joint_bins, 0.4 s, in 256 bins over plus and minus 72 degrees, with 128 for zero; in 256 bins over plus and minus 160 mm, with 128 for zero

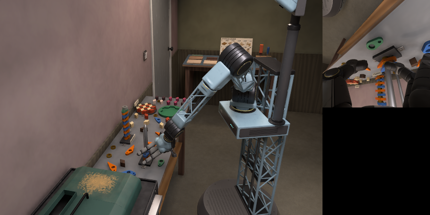R joints -63 49 -41 122 -7 19 14, 602 137 74, 26 -45 -85, 90 44 4, 41, tips 0 -33 157, 30 123 158, 0 31 160, -30 125 157. Torso joints 557. Base. Camera 708 1483 1017, -8 -90 -43, -99 10 -2

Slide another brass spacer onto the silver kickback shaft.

146 115 139 149 115 100 109 69 128 128 128 128 128 128 128 128 128 128 128 128 128 128 128 128
